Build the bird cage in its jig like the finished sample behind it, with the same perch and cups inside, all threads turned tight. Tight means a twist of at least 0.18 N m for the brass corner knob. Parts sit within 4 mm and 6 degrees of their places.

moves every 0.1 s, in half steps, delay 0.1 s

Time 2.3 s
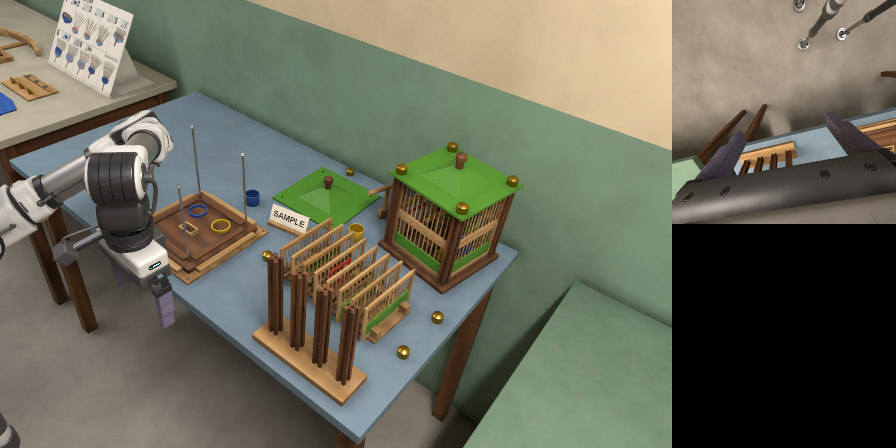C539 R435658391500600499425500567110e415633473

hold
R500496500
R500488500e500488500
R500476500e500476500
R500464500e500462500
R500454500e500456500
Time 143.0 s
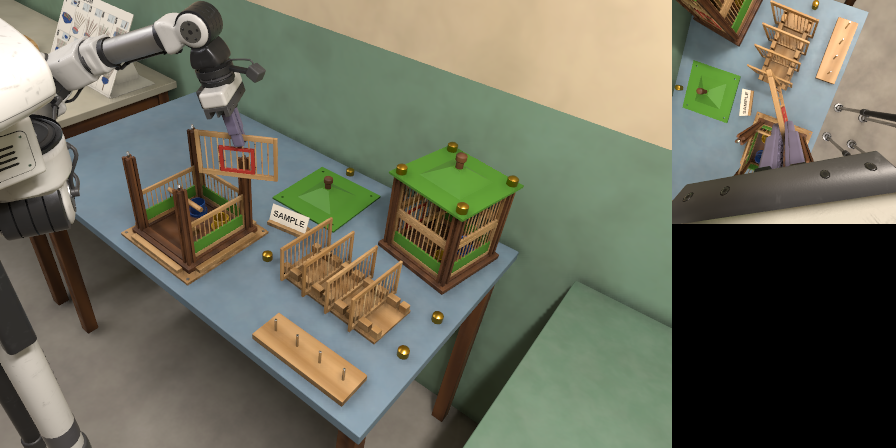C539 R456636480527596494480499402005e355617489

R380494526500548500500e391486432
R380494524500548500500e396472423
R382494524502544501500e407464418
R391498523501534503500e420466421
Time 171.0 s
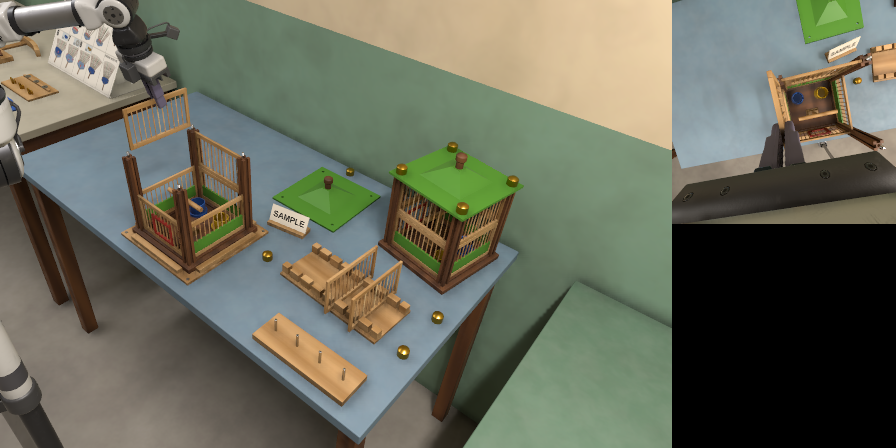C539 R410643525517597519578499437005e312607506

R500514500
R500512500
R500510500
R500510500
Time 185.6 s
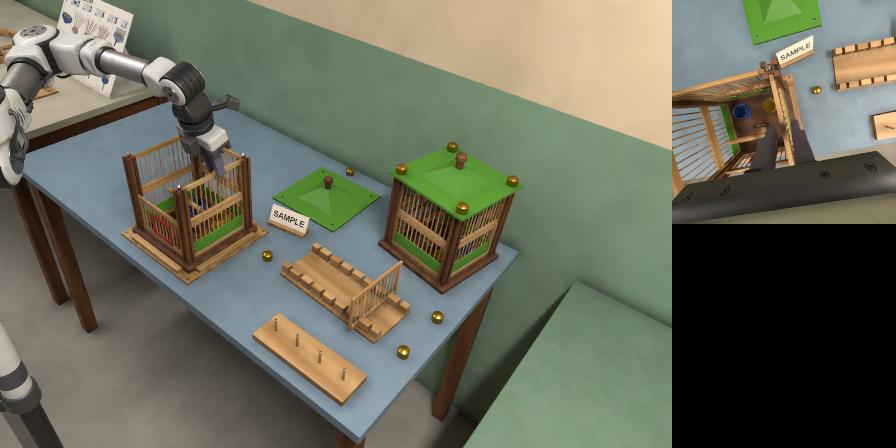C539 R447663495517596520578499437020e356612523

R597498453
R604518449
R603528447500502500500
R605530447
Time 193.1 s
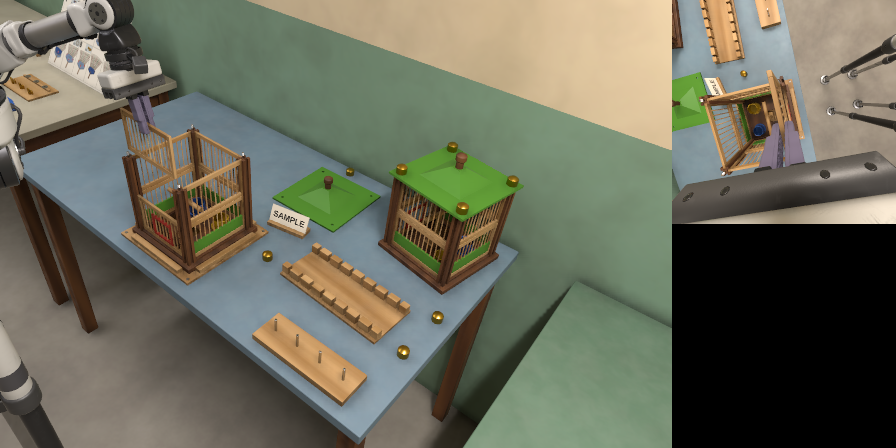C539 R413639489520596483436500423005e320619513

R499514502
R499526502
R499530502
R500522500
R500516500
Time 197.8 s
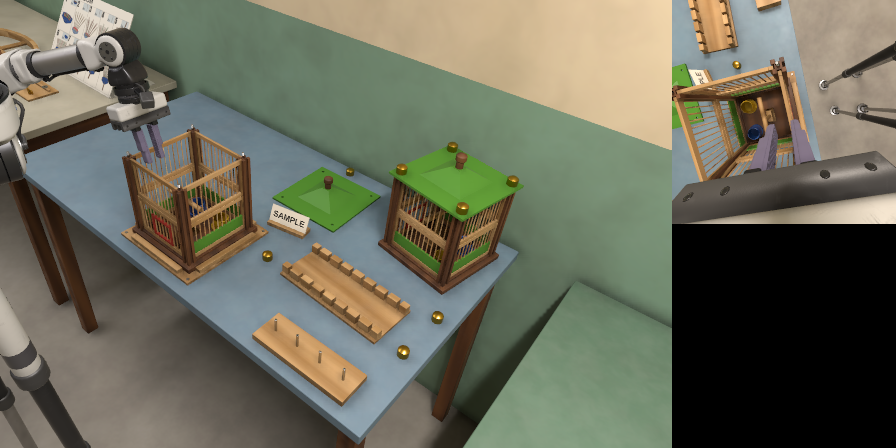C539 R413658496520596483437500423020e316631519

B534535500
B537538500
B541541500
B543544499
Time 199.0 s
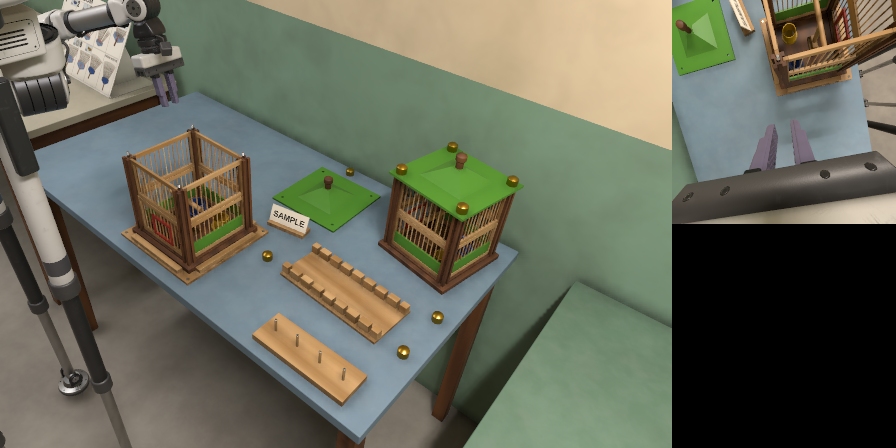C539 R405658562520596483436500423020e308631586

B520521500
B514515500
B508508500
hold
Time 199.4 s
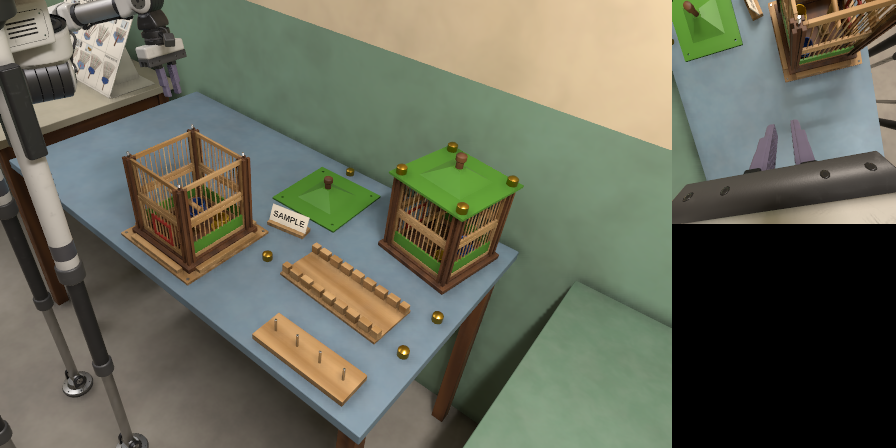C539 R404658573520596483436500423020e307631595

hold
hold
hold
hold
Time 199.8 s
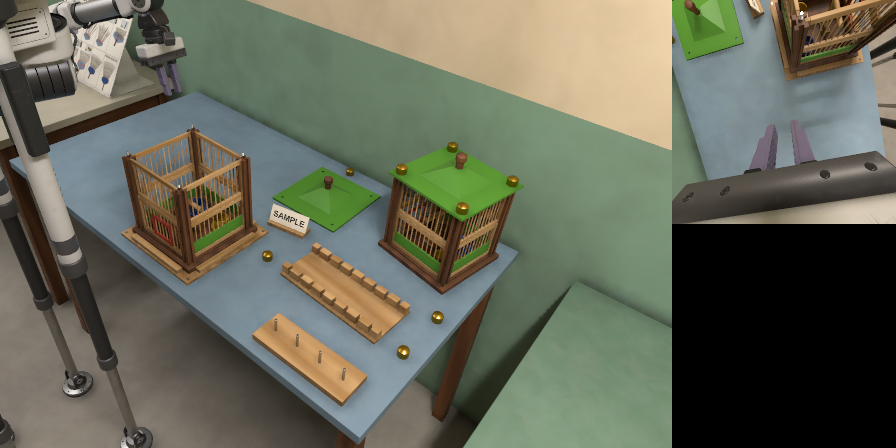C539 R404658573520596483436500423020e307631595

R525510495500500500530
R553520490499498502500
R583532484500494504500
R598538483502488505500
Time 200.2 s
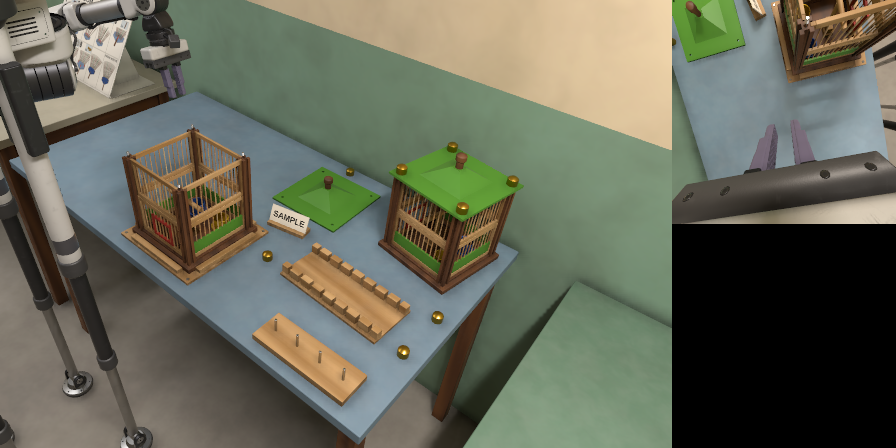C539 R410660572520596483437499422020e316630600

R607540482502484505500
R609540483502482507500
R609542481504480508500
R609542481504480508500
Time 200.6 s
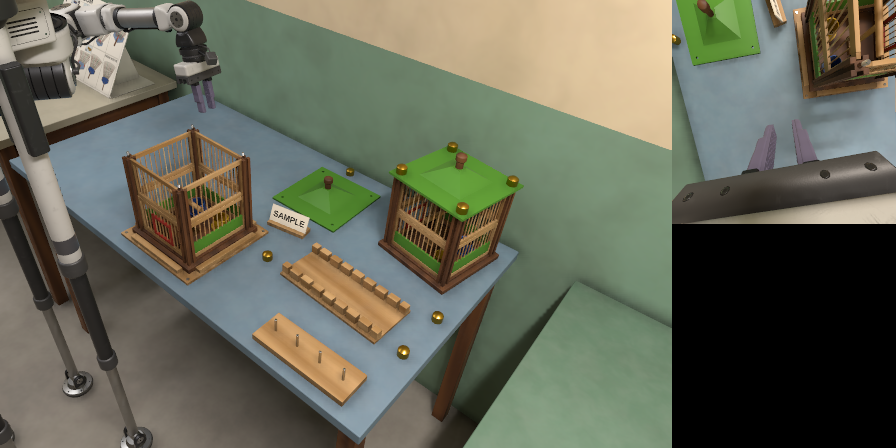C539 R431668569516598486446497416038e341627607

R608542480504480508500
R609540483504480508500e629504497
R609540481504480508500
R609542481504480508500
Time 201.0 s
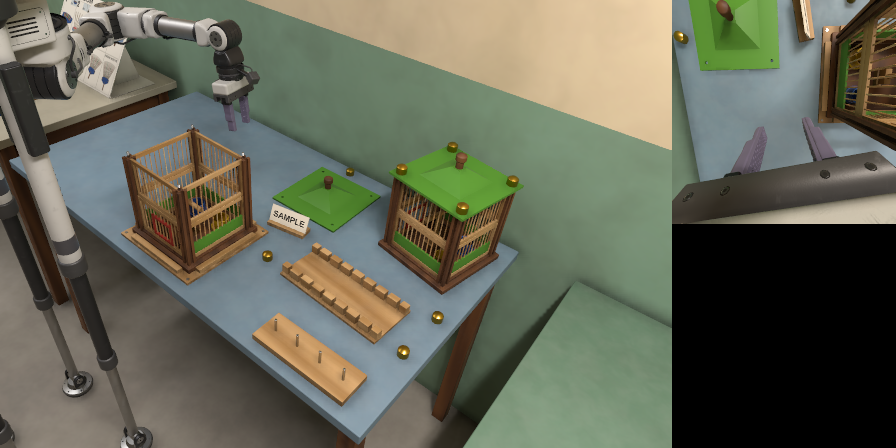C539 R453677565511599490458496409050e367627607

R608542480504480508500
R609542483506482507500
R609540483506482507500
R609540483506482507500
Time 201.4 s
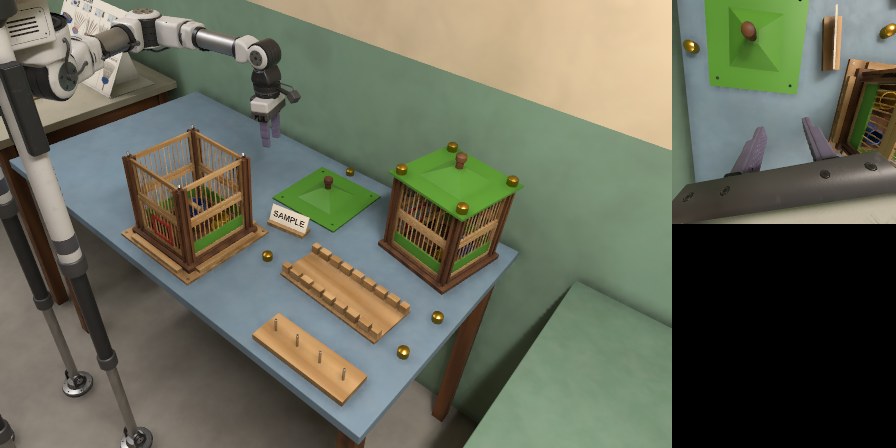C539 R474685561506600494470496405050e390627600

R607540482505480508500
R607542482506482507500
R598538483505486504500
R587534485503490503500
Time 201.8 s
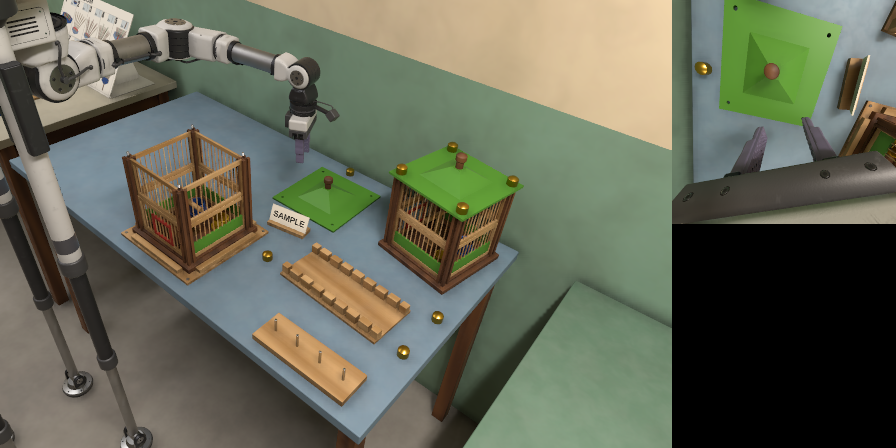C539 R495693557501600498482498402050e411629587

R566524488
R548518492
R525508496
hold
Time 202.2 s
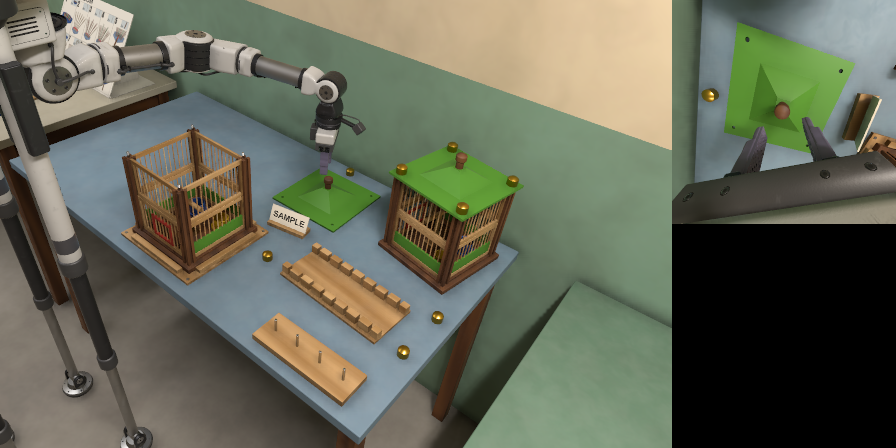C539 R507698554499600499486499401050e420631578

R502500501
hold
hold
R502520501
R504540500
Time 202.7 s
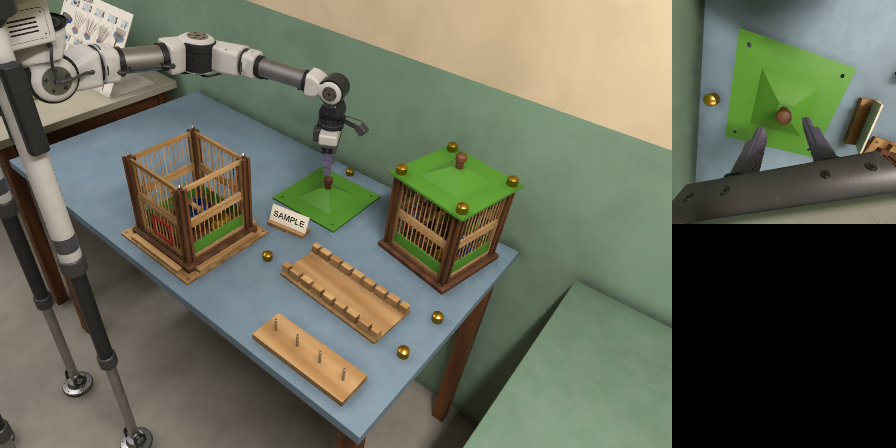C539 R508698554500600499485499401050e421632578

R504556500
R502554501
R499546502
R500534500
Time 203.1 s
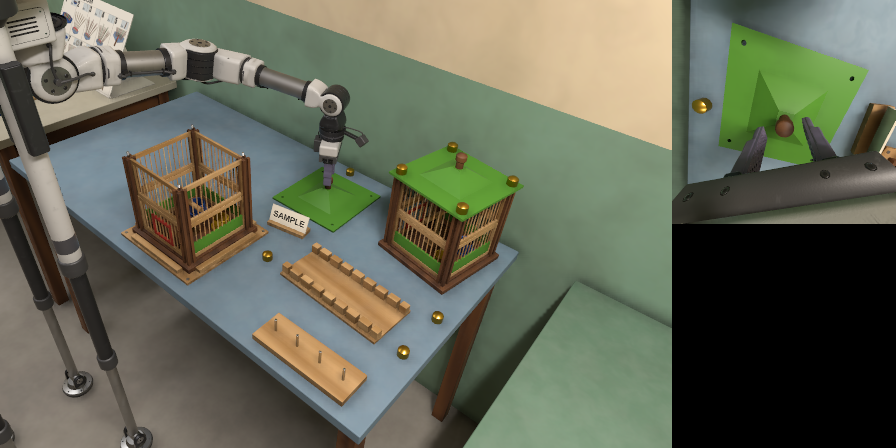C539 R508709555500600499486499401050e421637576

R500518500
hold
hold
R500500500502500501460
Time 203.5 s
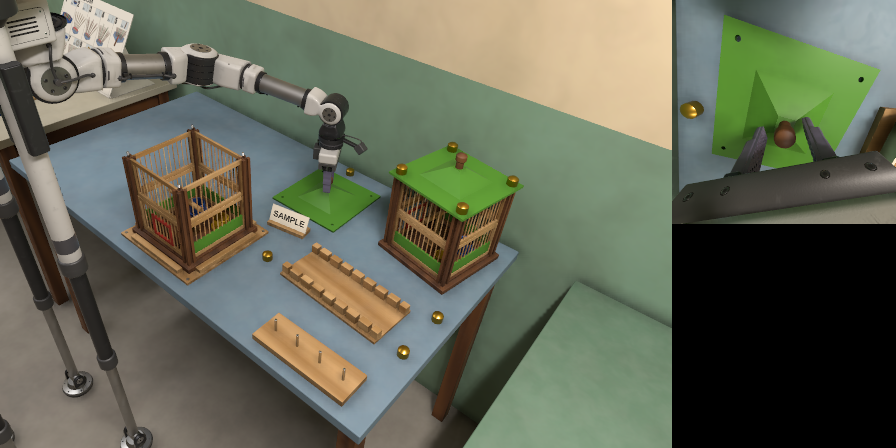C539 R508712554500600499486499401050e421638576

R500500500502500501460
R500500500500500500460
hold
R500500500500500500465
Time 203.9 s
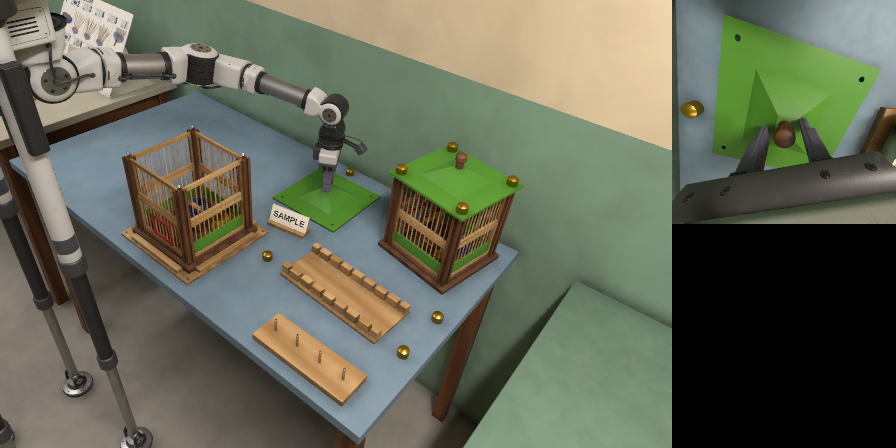C539 R508712555500600499486499401028e421638576

hold
hold
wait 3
R500474500
R500446500500498500500
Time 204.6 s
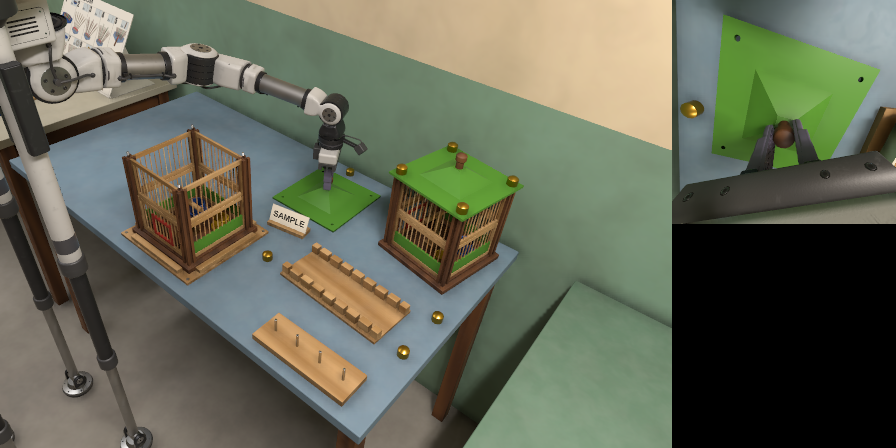C539 R508711554500600499485499401025e421637576

R502412501501494498500
R499396497500486500500
R495386496500474500500e496452511
R492386493500462500500
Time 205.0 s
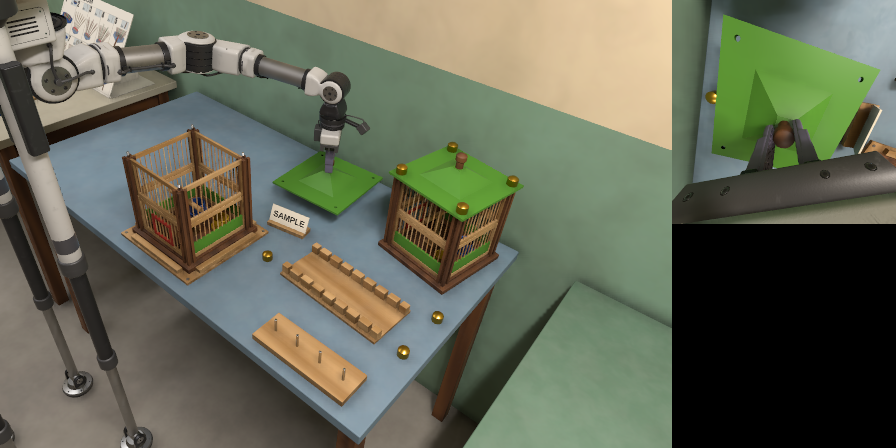C539 R508692554500600500495500400025e421628578

R488388491500452500500
R484388486500448500500
R477390481500448500500
R472392477500448500500
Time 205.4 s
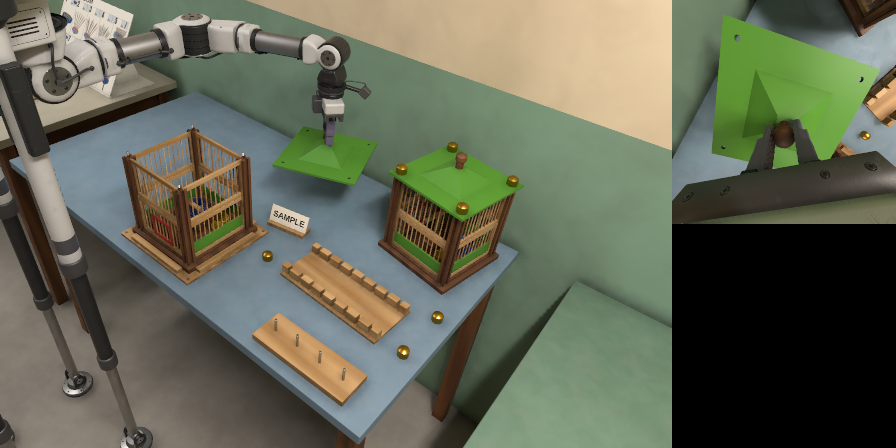C539 R505670552500600500529500404025e419617580

R464398472500448500500
R454404462500448500500
R443416453500446500500
R435428446499446502500
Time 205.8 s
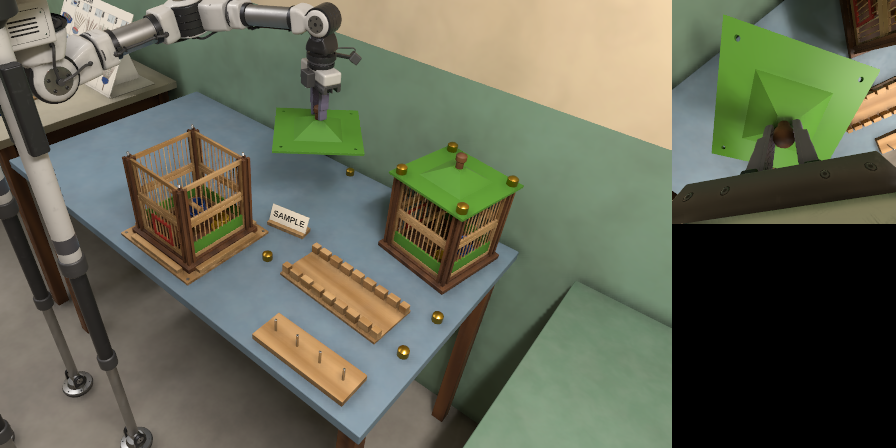C539 R496650545500600500561500421025e415607582

R426444441497448501500
R422460435498448499500
R416472433500448500500
R413480429499448502500e477476511
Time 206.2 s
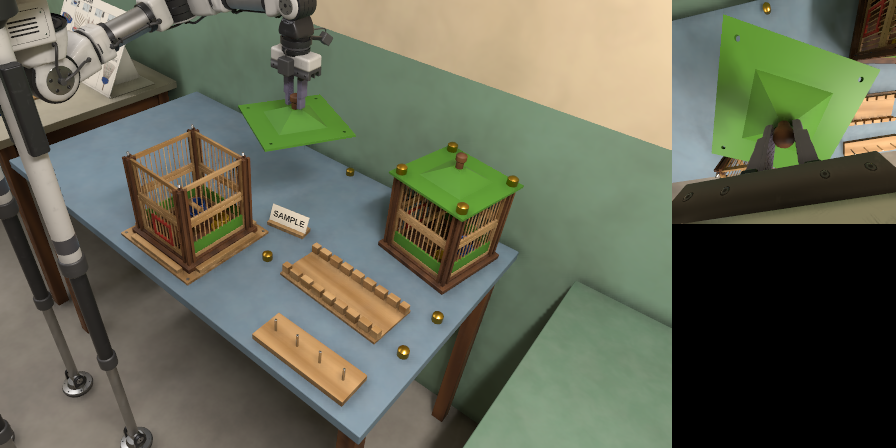C539 R481641532500600500585499448025e409600585

R414482428499448502500e480478508
R414486428499452502500
R422492435500462500500
R433502445500474500500
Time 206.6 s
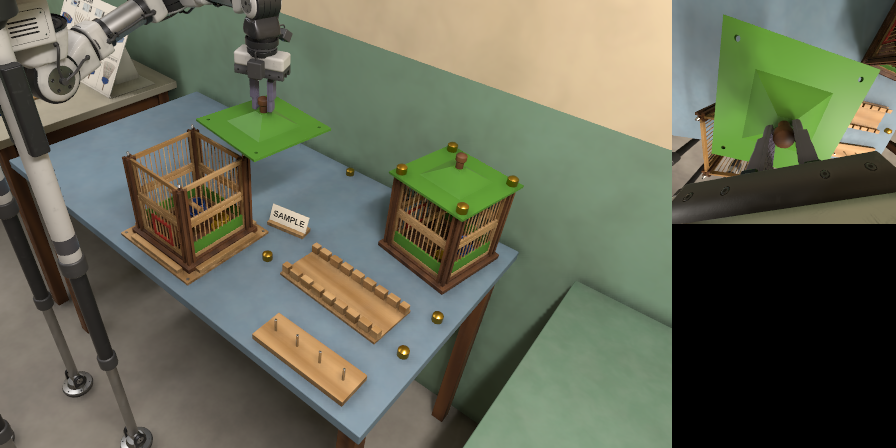C539 R464639519500600500598500478025e405595586

R454514462497486501500
R474522478
R489518490
R497508497500500500500
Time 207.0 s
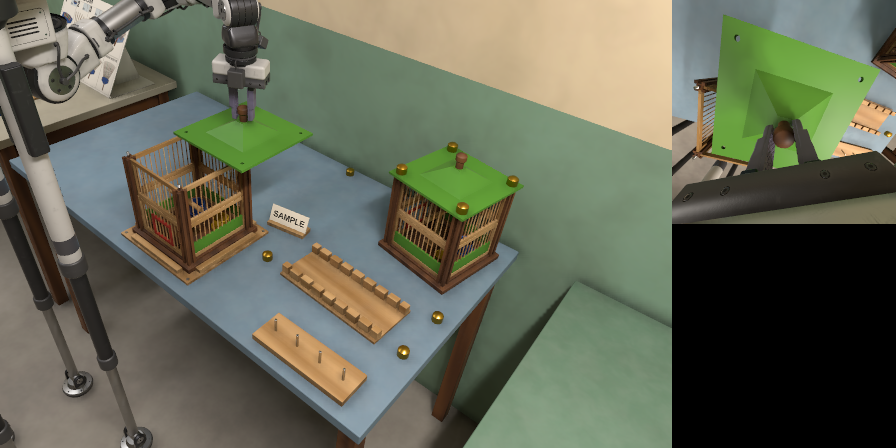C539 R457642513499600499599501484025e405594586

hold
R500498500
hold
R488500498
R466504494
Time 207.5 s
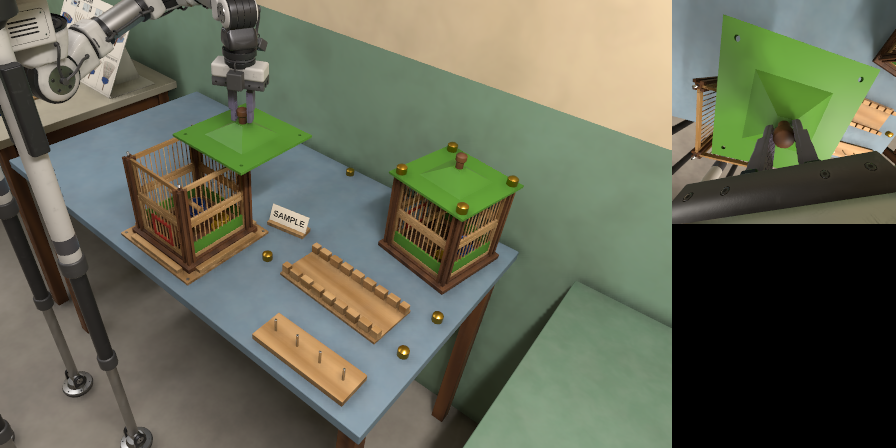C539 R457642513499600499599500484025e405594586

R440508490498502499500
R418510487e470506523
R411510486
R418510487
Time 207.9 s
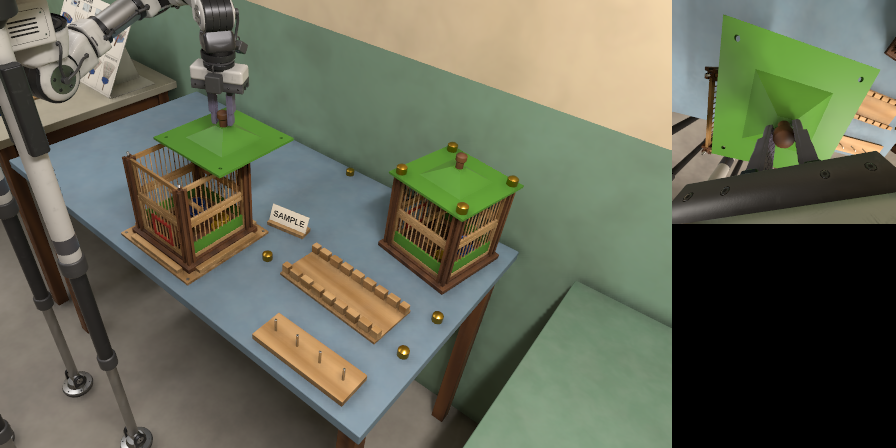C539 R442644511500600499599500484025e399595591

R431508490
R442506489
R450506490
R454508492
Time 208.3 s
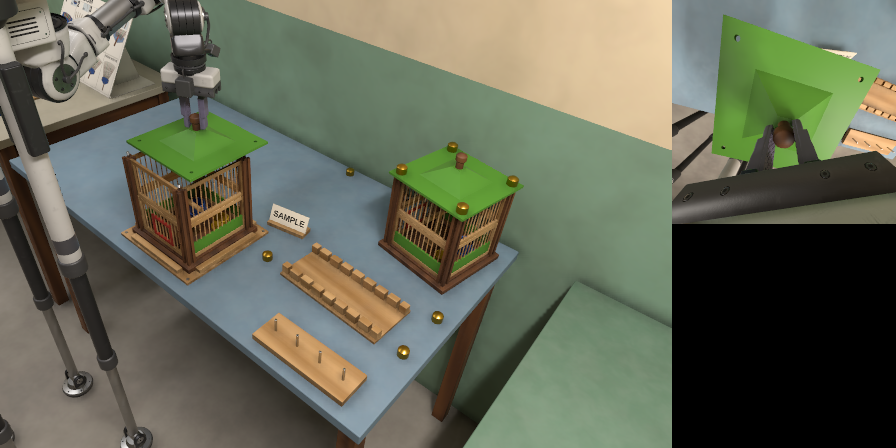C539 R430646509500600499599500484025e395594593

R465514496
R482520498e500512504
R494522498
R500518500
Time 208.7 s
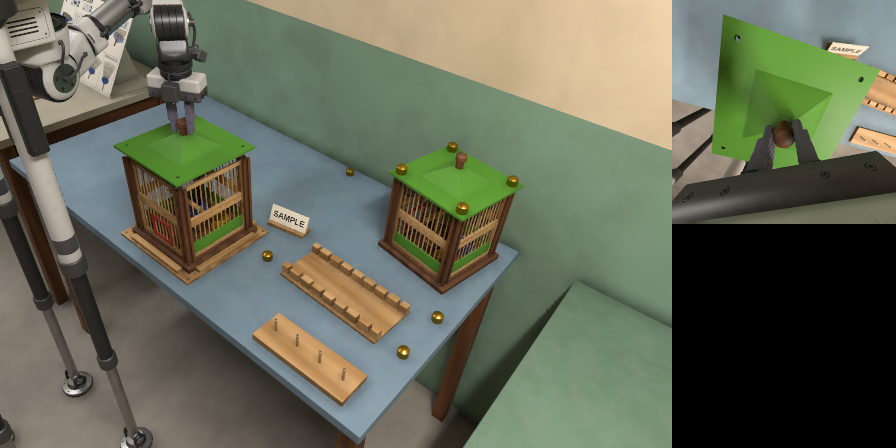C539 R425649508500600499599500484025e394595594

R500514500
R500510500
R500508500
hold
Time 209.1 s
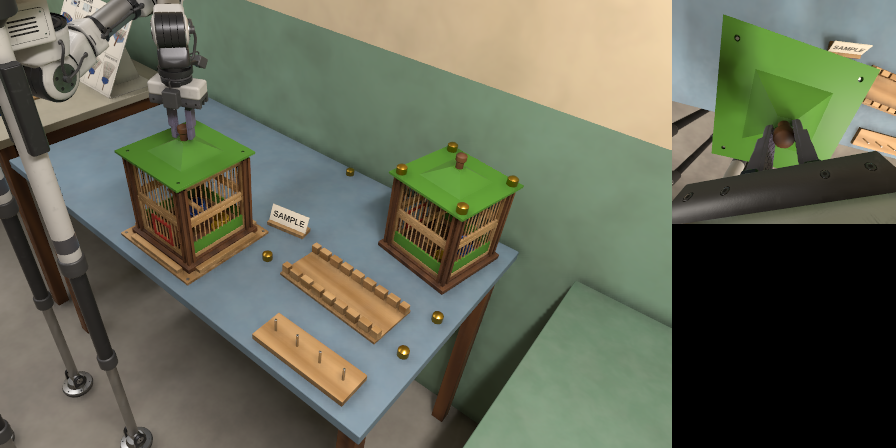C539 R425652508500600499599500484025e394596594

hold
hold
R500504500
R500510500
R500512500
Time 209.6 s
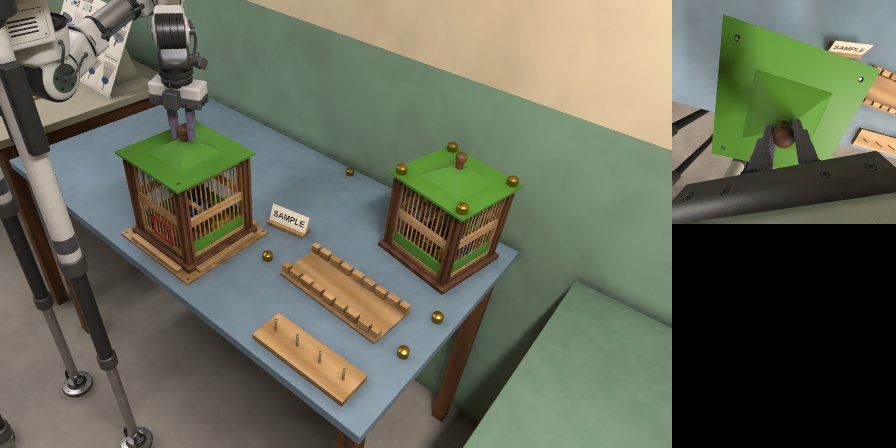C539 R425653508500600499599500484025e394597594

R500508500
R500504500
R498502499502500501500
hold
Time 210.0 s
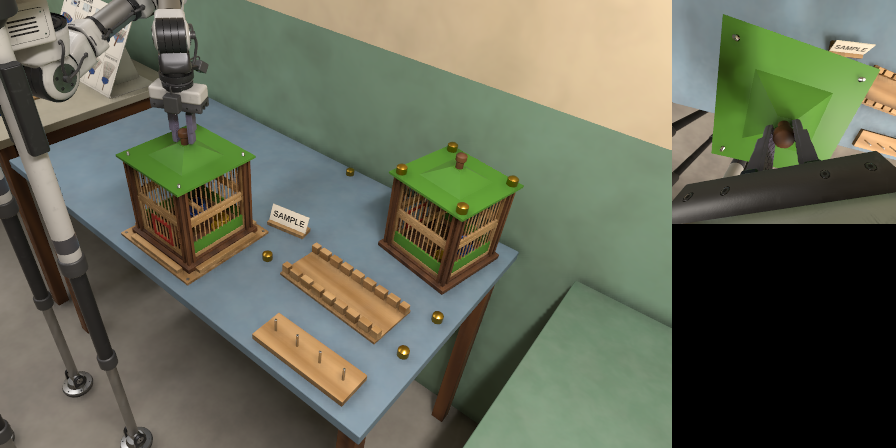C539 R425654508500600499599500484025e395597594

hold
R500502500500500500500
R500498500
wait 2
R500500500
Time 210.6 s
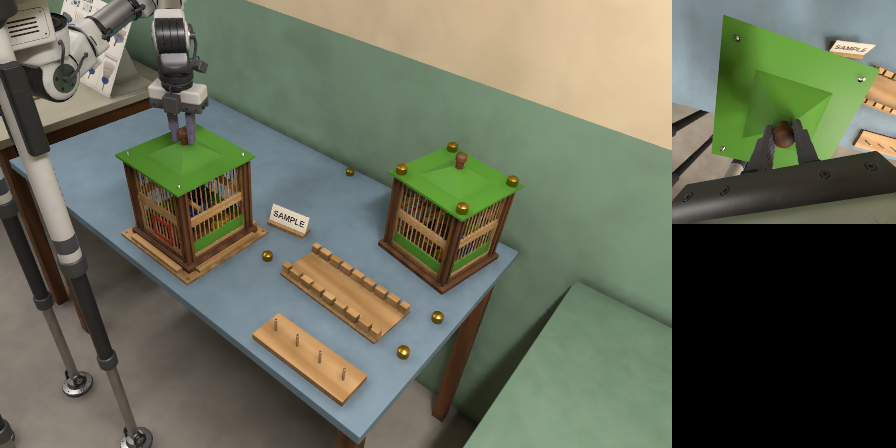C539 R425654508500600499599500484025e395596594

R500500500500500500515
hold
R500500500
hold
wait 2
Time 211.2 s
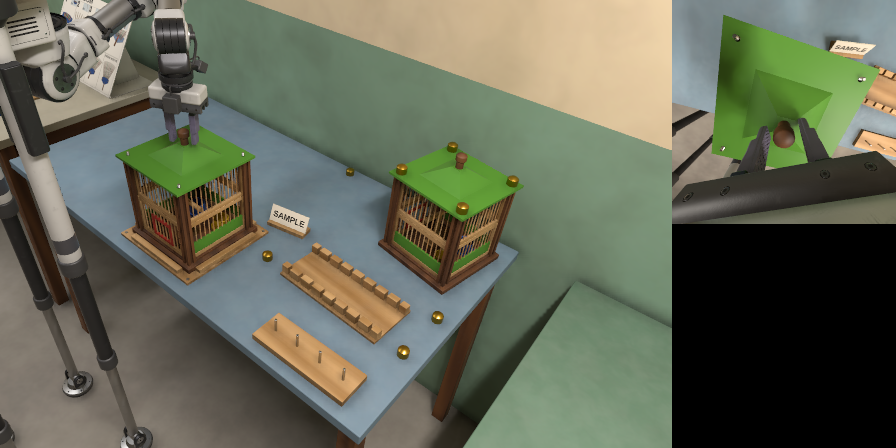C539 R425654508500600499599500484040e395596594

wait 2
R500474500
R503448503
R523434517501508498500
R545444534503522499500e493504506
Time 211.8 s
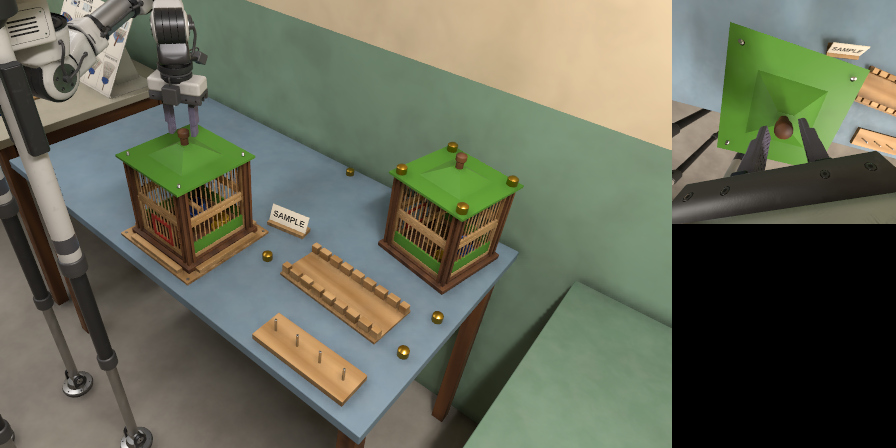C539 R426646509500600500598500482040e393594593

R563482549503540499500e503534510
R569520555505554498500e508554514
R567542555508564496500
R561542548508566496500e498530510
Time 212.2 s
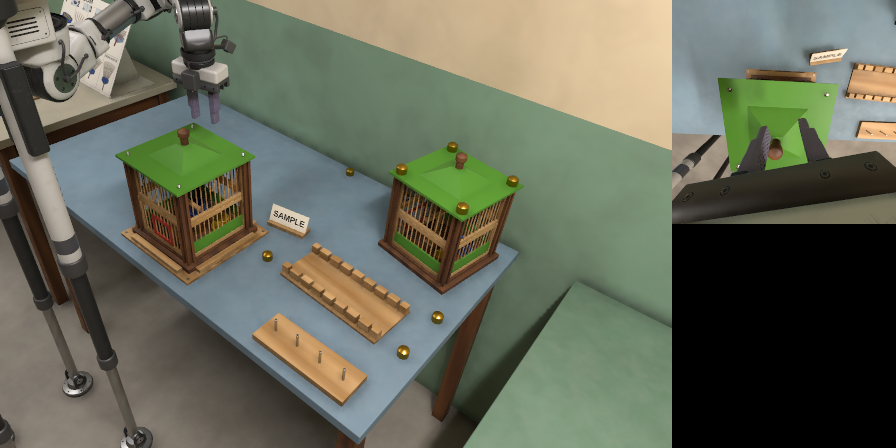C539 R439647519502600502587499450040e394602596

R558540545507568498500e493508506
R557538547509568499500
R557538547509568499500
R558540545509566499500
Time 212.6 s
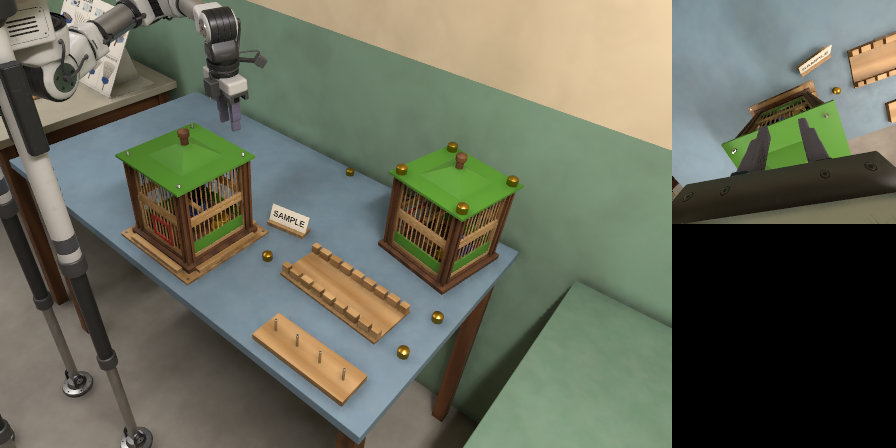C539 R451655528504600506555502417040e394606597

R558540545509566499500
R556538544511568500500
R556538544511568500500
R556538544510566502500
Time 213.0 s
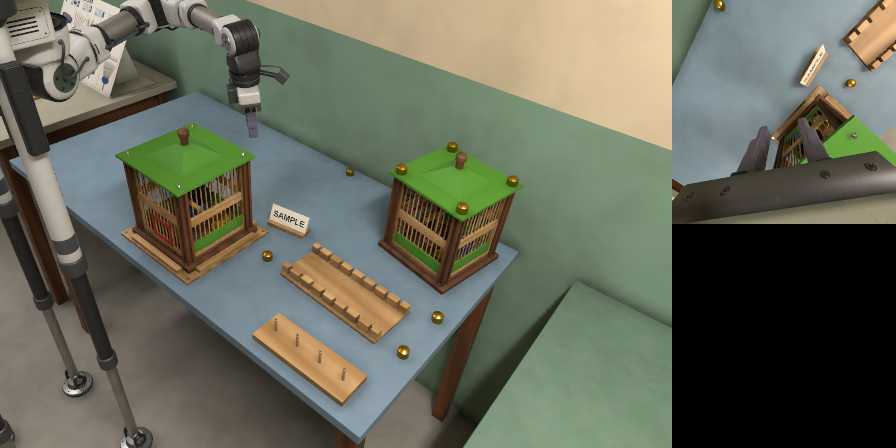C539 R462662537508599509513508401040e395611597

R555538546512566502500
R556538544512568502500
R558536545512568502500
R558538545513566505500
